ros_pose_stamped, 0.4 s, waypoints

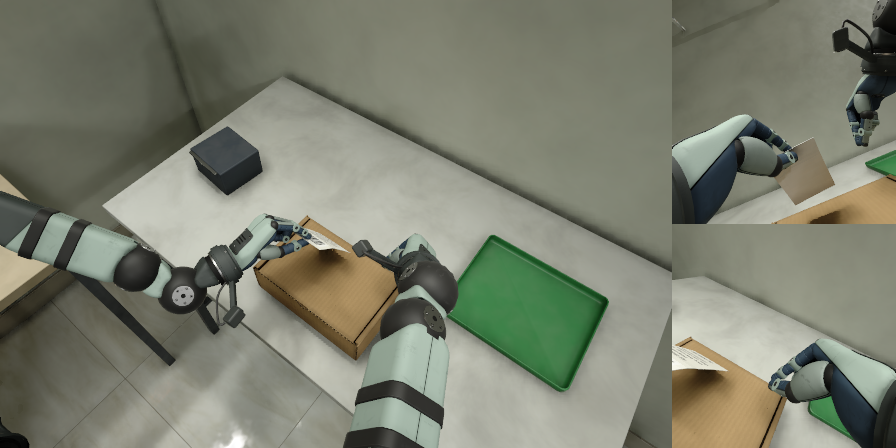R 646 -86 159, -5 50 -87, 100 0 -6, 0, tips 12 33 104, 15 42 105, 5 36 58, -8 35 51. L 577 38 190, 72 -47 -50, -63 -15 -76, 0, tips 13 -38 103, 14 -46 104, 6 -38 53, -8 -36 47. Base. Camera 313 -243 769, 45 37 -81, 62 -78 -1
right_pose: {position: {x: 0.6464, y: -0.0860, z: 0.1592}, orientation: {x: -0.689, y: -0.677, z: -0.161, w: 0.201}}
right_gripper: {position: 0.0000}
right_thumb: {thumb_x: 0.0123, thumb_y: 0.0331, thumb_z: 0.1042}
right_index: {index_x: 0.0146, index_y: 0.0420, index_z: 0.1052}
right_middle: {middle_x: 0.0052, middle_y: 0.0365, middle_z: 0.0576}
right_ring: {ring_x: -0.0083, ring_y: 0.0350, ring_z: 0.0510}
left_pose: {position: {x: 0.5768, y: 0.0383, z: 0.1899}, orientation: {x: -0.586, y: 0.638, z: -0.484, w: 0.123}}
left_gripper: {position: 0.0000}
left_thumb: {thumb_x: 0.0132, thumb_y: -0.0377, thumb_z: 0.1030}
left_index: {index_x: 0.0137, index_y: -0.0463, index_z: 0.1042}
left_middle: {middle_x: 0.0058, middle_y: -0.0380, middle_z: 0.0530}
left_ring: {ring_x: -0.0083, ring_y: -0.0363, ring_z: 0.0468}
base: {forward: 0.0000, left: 0.0000, turn_left: 0.000}

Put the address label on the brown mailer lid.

right_pose: {position: {x: 0.6464, y: -0.0857, z: 0.1594}, orientation: {x: -0.689, y: -0.677, z: -0.161, w: 0.200}}
right_thumb: {thumb_x: 0.0126, thumb_y: 0.0375, thumb_z: 0.1027}
right_index: {index_x: 0.0150, index_y: 0.0386, index_z: 0.1042}
right_middle: {middle_x: 0.0052, middle_y: 0.0365, middle_z: 0.0575}
right_ring: {ring_x: -0.0082, ring_y: 0.0350, ring_z: 0.0509}
left_pose: {position: {x: 0.5761, y: 0.0097, z: 0.1853}, orientation: {x: -0.586, y: 0.638, z: -0.484, w: 0.122}}
left_thumb: {thumb_x: 0.0143, thumb_y: -0.0451, thumb_z: 0.1002}
left_index: {index_x: 0.0147, index_y: -0.0384, index_z: 0.1012}
left_middle: {middle_x: 0.0058, middle_y: -0.0380, middle_z: 0.0529}
left_ring: {ring_x: -0.0083, ring_y: -0.0364, ring_z: 0.0468}
base: {forward: 0.0008, left: 0.0002, turn_left: 0.000}
